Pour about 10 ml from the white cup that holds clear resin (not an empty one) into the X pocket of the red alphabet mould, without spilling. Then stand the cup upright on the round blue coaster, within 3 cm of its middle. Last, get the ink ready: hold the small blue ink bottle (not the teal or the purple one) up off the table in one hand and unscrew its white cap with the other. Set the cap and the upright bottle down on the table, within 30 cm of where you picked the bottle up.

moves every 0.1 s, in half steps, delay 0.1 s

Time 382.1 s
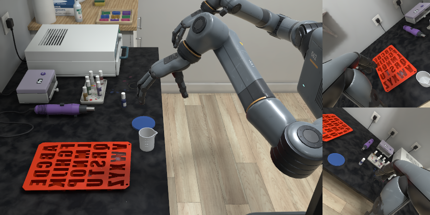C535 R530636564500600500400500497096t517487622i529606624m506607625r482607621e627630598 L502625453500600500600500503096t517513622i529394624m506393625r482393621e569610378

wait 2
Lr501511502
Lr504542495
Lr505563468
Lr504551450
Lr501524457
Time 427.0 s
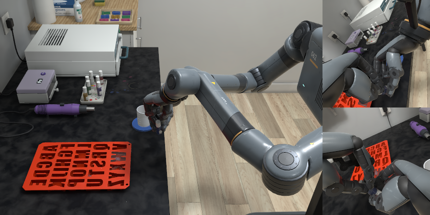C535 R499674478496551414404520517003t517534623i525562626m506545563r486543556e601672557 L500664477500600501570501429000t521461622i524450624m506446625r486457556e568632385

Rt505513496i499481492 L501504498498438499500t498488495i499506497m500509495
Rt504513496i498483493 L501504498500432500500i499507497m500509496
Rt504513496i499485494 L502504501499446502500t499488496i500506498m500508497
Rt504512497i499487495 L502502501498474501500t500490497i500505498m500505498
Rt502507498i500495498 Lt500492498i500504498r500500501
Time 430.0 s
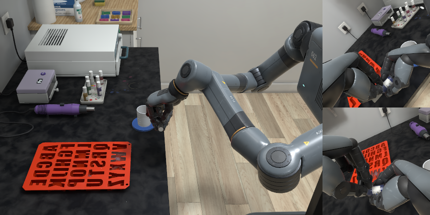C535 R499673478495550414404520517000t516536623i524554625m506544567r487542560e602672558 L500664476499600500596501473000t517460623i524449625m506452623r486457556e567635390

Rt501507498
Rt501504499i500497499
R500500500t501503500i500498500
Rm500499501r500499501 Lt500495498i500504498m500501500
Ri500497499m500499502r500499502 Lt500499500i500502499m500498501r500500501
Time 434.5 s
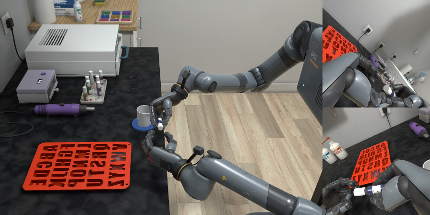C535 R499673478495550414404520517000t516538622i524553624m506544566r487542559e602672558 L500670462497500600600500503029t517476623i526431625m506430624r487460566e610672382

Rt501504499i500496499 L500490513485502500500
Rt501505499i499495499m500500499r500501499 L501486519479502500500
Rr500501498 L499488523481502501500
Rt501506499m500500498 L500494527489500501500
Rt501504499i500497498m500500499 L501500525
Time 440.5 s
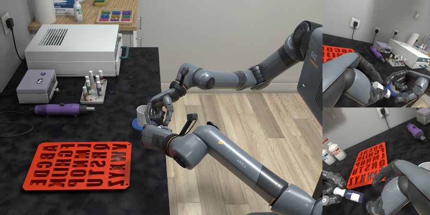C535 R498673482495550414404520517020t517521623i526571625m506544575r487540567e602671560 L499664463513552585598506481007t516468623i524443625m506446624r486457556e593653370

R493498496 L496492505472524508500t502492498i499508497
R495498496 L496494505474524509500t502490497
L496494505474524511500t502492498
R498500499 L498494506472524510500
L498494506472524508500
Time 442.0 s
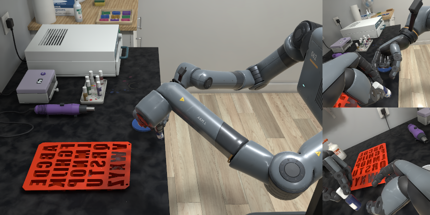C535 R496672482495550414404520517020t517521623i526571625m506544575r487540567e600671559 L497663465528593524550508414007t517469623i524444625m506446624r486457556e569635386

L500500508498536512500
L500500508498534512500
L502500507496534513500t502490497e484482526
L502500507496534513500t502491498
L502500507498534512500
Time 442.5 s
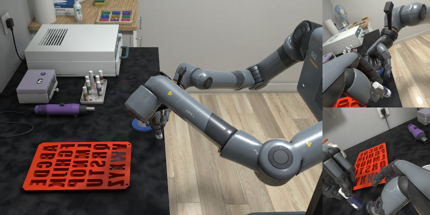C535 R496672482495550414404520517020t517521623i526571625m506544575r487540567e600671559 L497664467523596514521510403007t517469623i524444625m506446624r486457556e565632392

L502502507498534512500
L502500509498534512500
L502500507498534514500
L502502507498536514500
L502502507496536513500
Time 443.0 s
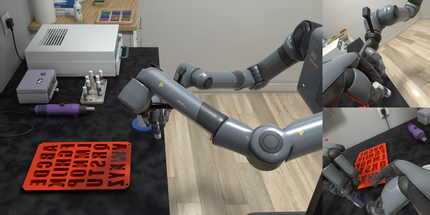C535 R496672482495550414404520517020t517521623i526571625m506544575r487540567e600671559 L498664469515599507488509401007t517469624i524444625m506446624r486457556e562628401

L502500507497534511500
L502500507498534512500
L502502507498532512500
L501500504498530512500
L501500502498522508500
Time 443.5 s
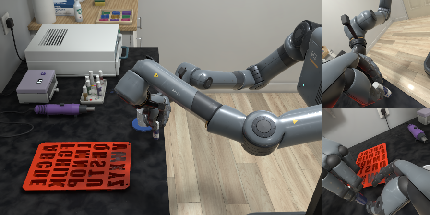C535 R496672482495550414404520517020t517521623i526571625m506544575r487540567e600671559 L498665470503600501453503412007t517469624i524444625m506446624r486457556e559624410

L501500502498512506500
hold
hold
hold
hold
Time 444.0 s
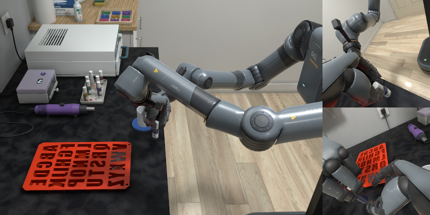C535 R496672482495550414404520517020t517521623i526571625m506544575r487540567e600671559 L498665471500600500446500416007t517469624i524444625m506446624r486457556e559623411

hold
hold
R502500494t500501500i500499500
R502502488t501505500i500495499m500500498r500500499
R500504479t500500501i500500501m500500499r500499500
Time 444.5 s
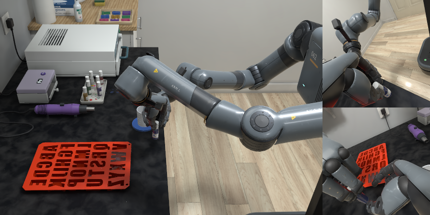C535 R496672481495550414404520517019t517522623i526571625m506544575r487540567e600671558 L498665471500600500446500416007t517469624i524444625m506446624r486457556e559623411

R498506472t500503500i500497500r500500499
R499506468t500499500i500501500m500500501r500500501
R501504469499500502500
R501500475t500499500i500501500
R501500484
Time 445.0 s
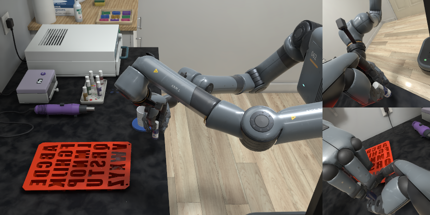C535 R496674474495550413403520517017t517523623i526569625m506544575r487540567e598672553 L498665471500600500446500416007t517469624i524444625m506446624r486457556e559623411

hold
hold
hold
Rt500505500i500496500
hold
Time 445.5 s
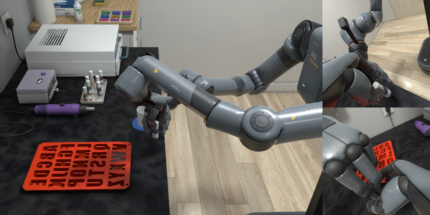C535 R496674472495550413403520517017t517523623i526569625m506544575r487540567e598673553 L498665471500600500446500416007t517469624i524444625m506446624r486457556e559623411

Ri500496500
Rt500504500i500496500
Ri500496500
Rt500503500i500496500
Rt500501500i500495500
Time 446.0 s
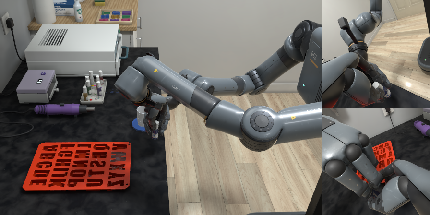C535 R496674472495550413403520517008t517529623i525563625m506544575r487540567e598673553 L498665471500600500446500416007t517469624i524444625m506446624r486457556e559623411

Ri500498499
Rt501506498i500495498m500500498r500500498
Rt501510497i500493497m500500497r500500497
Rm500500497
Rt501508498i500492497m500500497r500500497 Lt501491497
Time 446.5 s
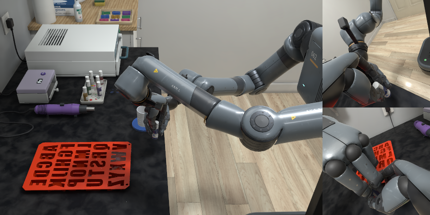C535 R496674472495550413403520517005t517531623i525561624m506544573r487540565e598673553 L498665471500600500446500416007t517469624i524444625m506446624r486457556e559623411

Ri499492498m500500497r500500497
Rm500500497r500500497
Rm500500497r500500497 L500500500500502500500
hold
Rm500500497r500501497
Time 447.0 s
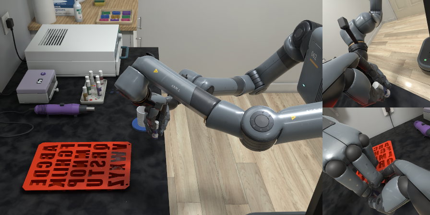C535 R496674472495550413403520517005t516531623i525561625m506544568r487540561e598673553 L498665471500600500445500416007t517468623i524444625m506446624r486457556e559623411

hold
Rm500500497r500501498
hold
Rm500501498r500501499
hold
